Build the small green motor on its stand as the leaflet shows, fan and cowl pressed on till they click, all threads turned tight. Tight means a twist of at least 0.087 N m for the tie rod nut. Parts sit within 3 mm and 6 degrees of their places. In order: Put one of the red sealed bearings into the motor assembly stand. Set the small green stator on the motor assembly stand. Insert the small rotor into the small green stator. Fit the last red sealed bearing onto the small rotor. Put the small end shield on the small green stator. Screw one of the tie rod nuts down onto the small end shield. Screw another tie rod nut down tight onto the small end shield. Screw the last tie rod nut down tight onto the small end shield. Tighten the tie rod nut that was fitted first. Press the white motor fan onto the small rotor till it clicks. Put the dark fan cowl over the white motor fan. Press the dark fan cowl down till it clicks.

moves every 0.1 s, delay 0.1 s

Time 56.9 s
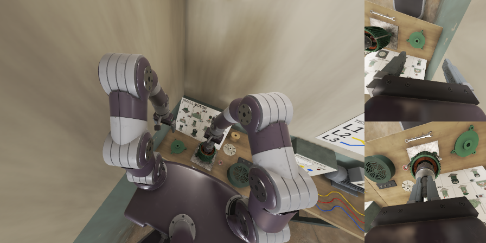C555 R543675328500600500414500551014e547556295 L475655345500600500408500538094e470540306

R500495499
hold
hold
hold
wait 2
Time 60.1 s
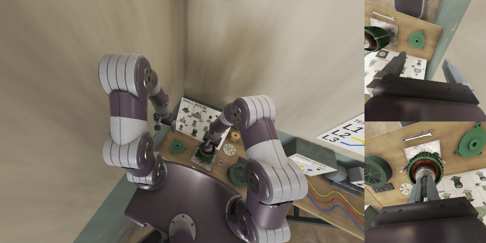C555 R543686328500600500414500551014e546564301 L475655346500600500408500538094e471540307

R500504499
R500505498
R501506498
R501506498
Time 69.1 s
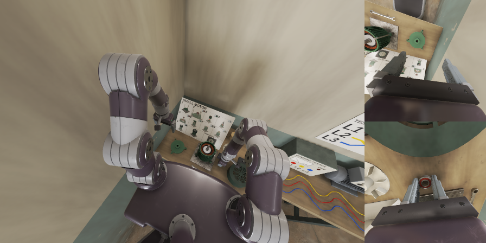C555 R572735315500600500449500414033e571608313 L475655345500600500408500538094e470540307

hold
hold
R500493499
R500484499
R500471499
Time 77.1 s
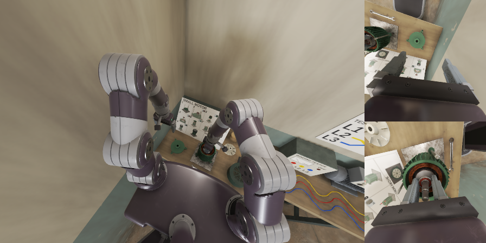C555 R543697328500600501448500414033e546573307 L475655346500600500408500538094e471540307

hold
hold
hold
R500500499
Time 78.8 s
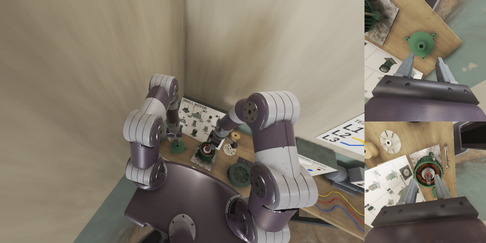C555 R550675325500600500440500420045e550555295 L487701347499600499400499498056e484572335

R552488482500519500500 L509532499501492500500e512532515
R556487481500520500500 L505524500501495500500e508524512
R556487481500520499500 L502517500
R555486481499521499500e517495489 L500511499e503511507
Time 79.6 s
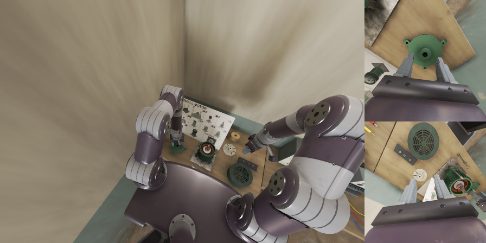C555 R594665311499600501407500464045e576546281 L490717347500600500401500487056e489590343

R517495494500506499500e507499496
R507498497e503501498
R502499499499501499500 L499500500
hold
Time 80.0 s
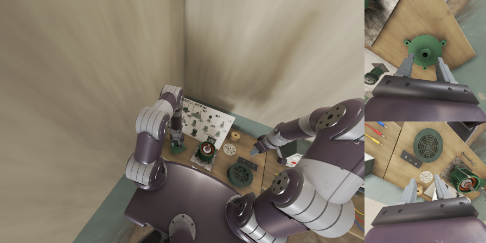C555 R601663309500600500404500472045e579546278 L490716347500600500401500487056e489590343

hold
hold
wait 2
L499499498
hold
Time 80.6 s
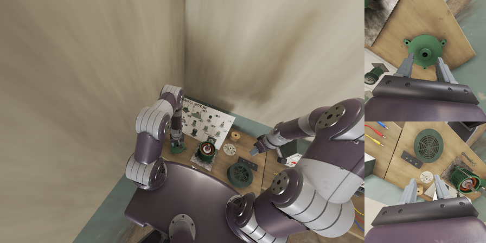C555 R601663309500600500404500472045e579546278 L490716347500600500401500487056e489590343

hold
hold
L500505500
L499513501
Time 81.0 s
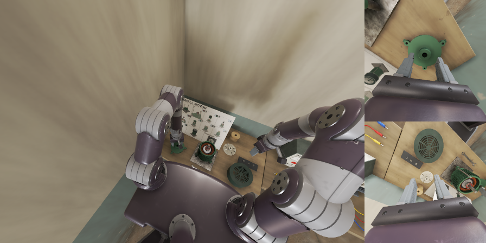C555 R601663309500600500404500472045e579546278 L490717347500600500401500487056e489590343

L499521502
L499525502
L499521501
L500513500
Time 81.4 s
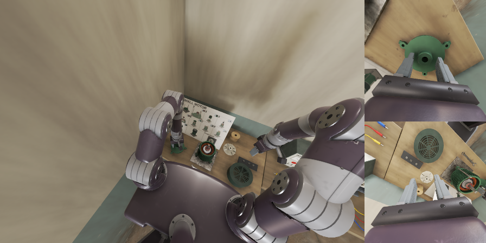C555 R601663309500600500404500472045e579546278 L490726348500600499401500487056e489598345

L500506499
hold
hold
L499499499500500500464
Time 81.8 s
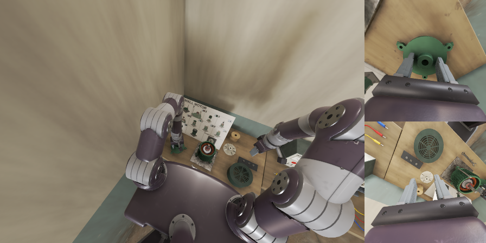C555 R601663309500600500404500472045e579546278 L490729348500600500401500487056e489602345

hold
hold
hold
hold
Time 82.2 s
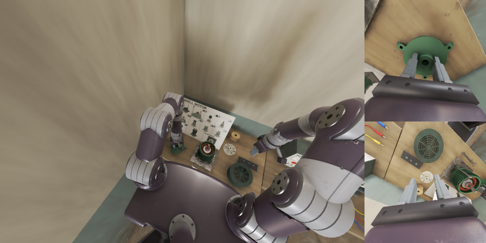C555 R601663309500600500404500472045e579546278 L490729348500600500401500487040e489602345

hold
L500493499
L500484500
L500471500
L501457499
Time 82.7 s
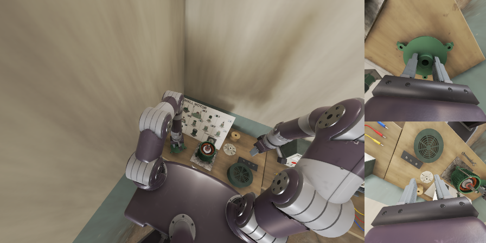C555 R601663309500600500404500472045e579546278 L490724348500600500401500487040e489599344

Re500500502 L504447498500501500500e502450492
Re501500501 L507442496500503500500e504446487
Re501500500 L514441494500506500500e506446479
Re500501499 L520444492500509500500e509450473
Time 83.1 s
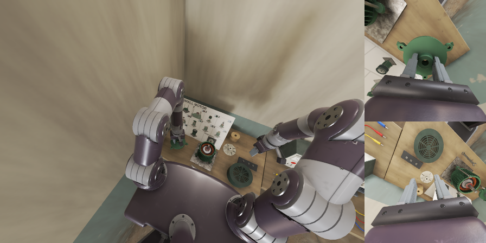C555 R601664309500600500404500472045e579547278 L492702347500600500400500490040e489579340

L526447490500512500500
L532451487500515500500
L539457485500517500500
L543462484499519500500
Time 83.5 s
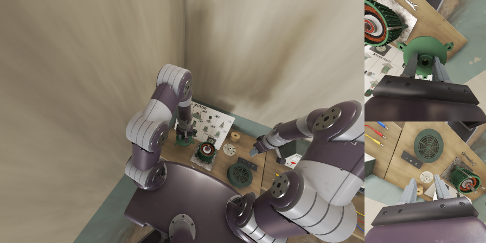C555 R601664309500600500404500472045e579548278 L505680342500600501401500510040e494558326

L546466482499521500500
L549469482500522499500
R499499499 L549473482500522499500
L546477482499520499500
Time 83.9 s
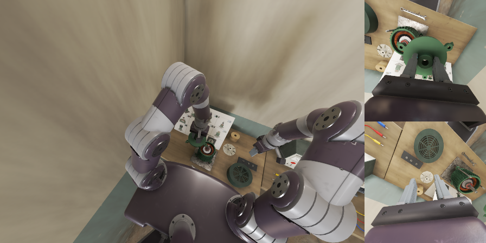C555 R601664309500600500404500472045e579548278 L526666334499600501409499541040e500549311

L538491485499517499500
L529507489500513499500
L518520494500508499500
L509525497500505499500
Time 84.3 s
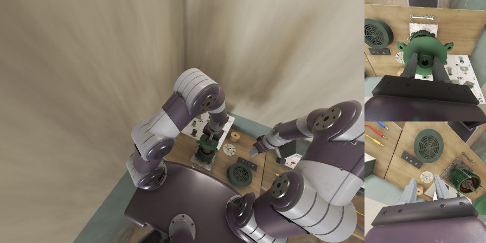C555 R601664309500600500404500472045e579548278 L541666329499600500421500561040e507550306

L503522498
L500516498
L499510499
L499505499
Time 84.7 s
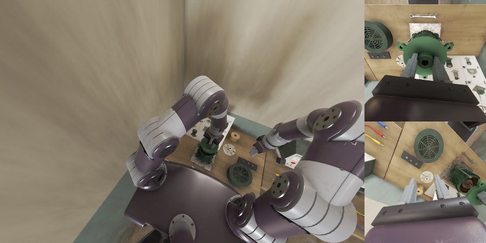C555 R601664309500600500404500472045e579548278 L542675328500600500422500563040e513557308

hold
L499499500
hold
hold
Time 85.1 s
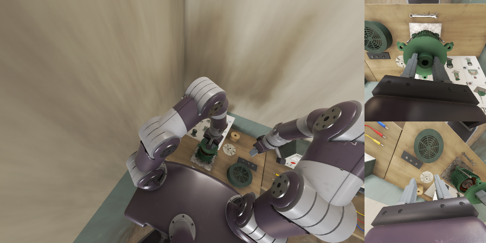C555 R601664309500600500404500472045e579548278 L542676328500600500422500563040e514558309

hold
hold
L498498499
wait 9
L498500500
L499502501500499500500
L499503501
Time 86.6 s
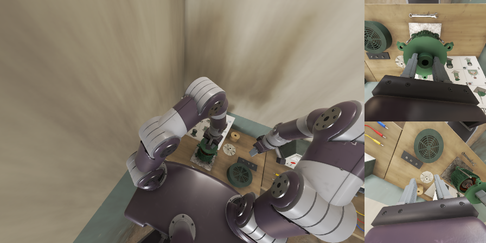C555 R601664309500600500404500472045e579548278 L542677328500600500422500563040e514558310

L499503500
L498503499
L498503499
L499503499
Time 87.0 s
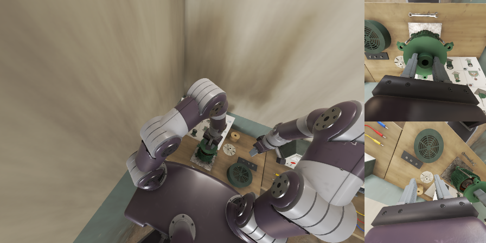C555 R601664309500600500404500472045e579548278 L542679328500600500422500562040e515560310

L499503500
L499503500
L499503499
L499503499
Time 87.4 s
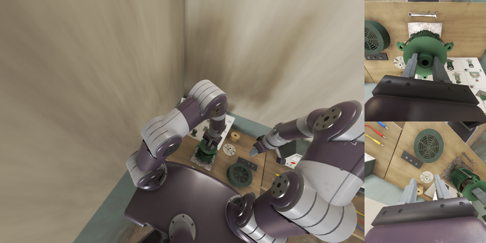C555 R601664309500600500404500472045e579548278 L542682329500600500422500562040e516562311

L499503499
L499503499
L499503499
L498503499
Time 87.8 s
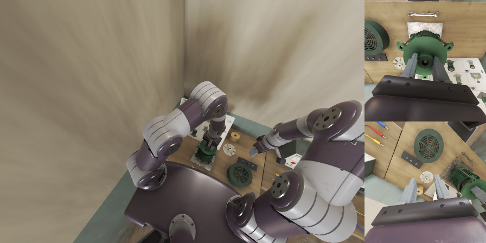C555 R601664309500600500404500472045e579548278 L542684328500600500422500562040e517564312

L498504499
L498504499
L499503500
L499502500
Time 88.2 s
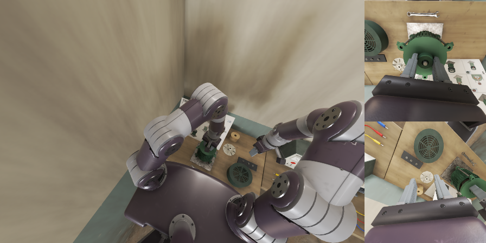C555 R601664309500600500404500472045e579548278 L542686328500600500422500562040e518565312

L499501499
hold
hold
L499500500
L499503500
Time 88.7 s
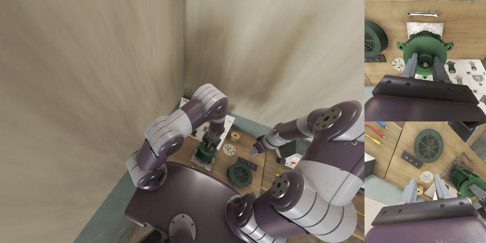C555 R601664309500600500404500472045e579548278 L542687328500600500422500562040e518566313

L499505499
L498505499
L498505499
L499505499
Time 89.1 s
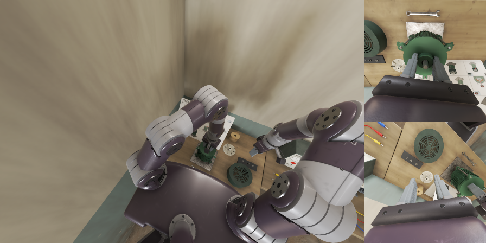C555 R601664309500600500404500472045e579548278 L542690328500600500422500562040e519568313

L499504499
L499504499
L499506499
L499507499
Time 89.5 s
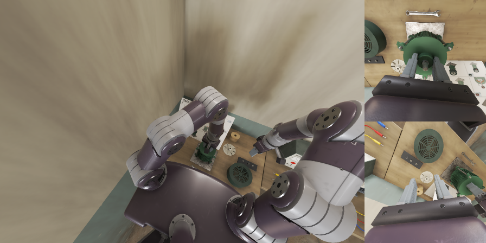C555 R601664309500600500404500472045e579548279 L543691329500600500422500562040e520570314

L499509499
hold
L499510499
hold
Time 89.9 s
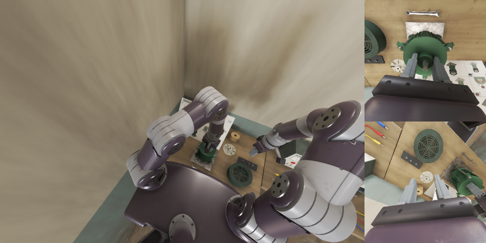C555 R601664309500600500404500472045e580548279 L543691329500600500422500562040e521570315

hold
L499507499
L499504499
L499501499
L499500499500500500511
L499499499
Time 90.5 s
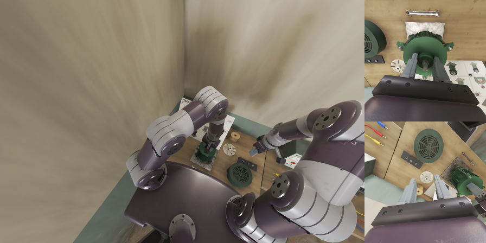C555 R601664309500600500404500472045e579548278 L542691329500600500422500562040e520569314

hold
L498499499
hold
hold
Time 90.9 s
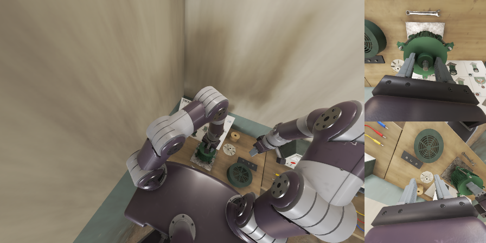C555 R601664309500600500404500472045e579548278 L542691329500600500422500562051e520569314

hold
R501504499500498500475 L499494499
R504510499500495500500 L499486499
R510518499500492500500 L499477499
R515527498500488500500 L498471499
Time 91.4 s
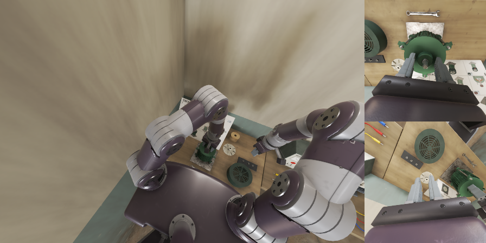C555 R602667309500600500405500469020e580549279 L542688329500600500422500562051e519567313

R520536498501484500500 L498471497
R523543498501481499500 L496475493
R526547498500480499500 L491478489
R526548497500479499500 L486481488
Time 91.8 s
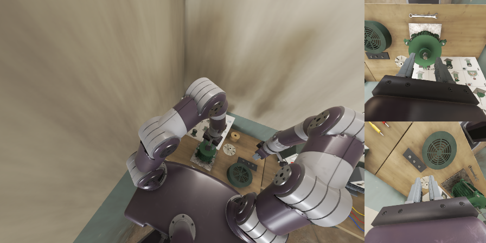C555 R610682308499600500415499448020e591561286 L541676327500600500422500562051e513558309

R526547497501479499500 L477486493
R526546497501479499500 L467491500
R524543498501480498500 L456494506
R521539499501483498500 L448494510
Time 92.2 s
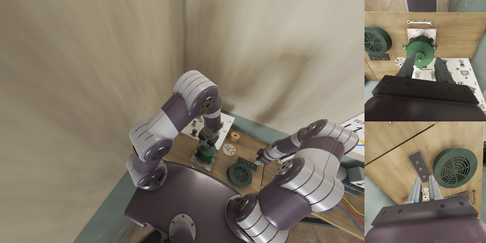C555 R622704307499600500435499424020e604581290 L532670325501600501422500562051e505551306

R515531499500487499500 L444494511
R509522498500492499500 L444495510
R505517498501496499500 L443494510
R502513499501498499500 L442494510
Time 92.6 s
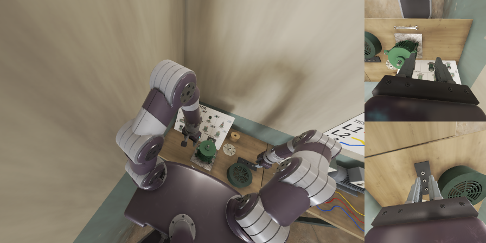C555 R629718306499600500452499412020e610596290 L509668329501600500422501562051e492546309

R500508500 L443495511
R499505500 L444495511
L450495509
R499500500 L458496507
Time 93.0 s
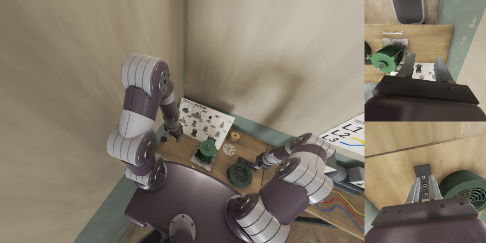C555 R630723306499600500453500412020e611600290 L485665334501600500422501562051e477543311

L470497505
L482498503
L491499501
hold
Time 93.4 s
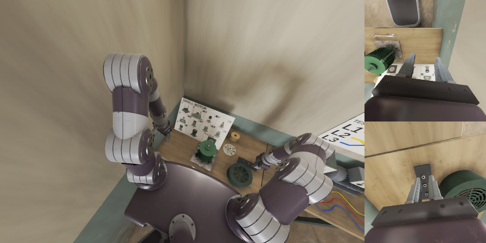C555 R630723307500600500453500412020e611601290 L472664337501600500422500562051e469542311

hold
hold
hold
hold
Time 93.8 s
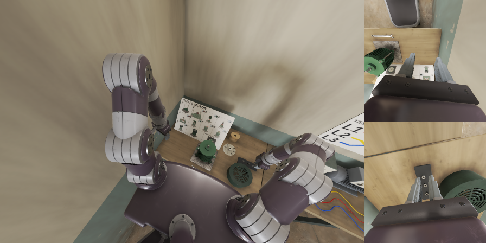C555 R630723307500600500453500412020e611601290 L471664337500600500422500562051e469542311

hold
hold
R499502501500499500500
R498506502500498500500
R498511504500497500500
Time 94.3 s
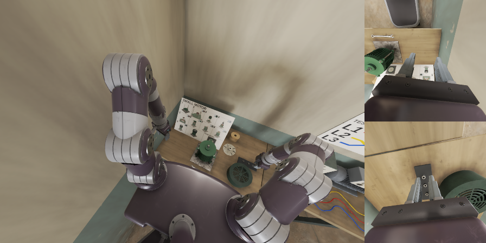C555 R630724307500600500454500411020e611601290 L471664337500600500422500562051e469542311

R498514505500497499500
R498514503
R498513501500499500500
R499510500
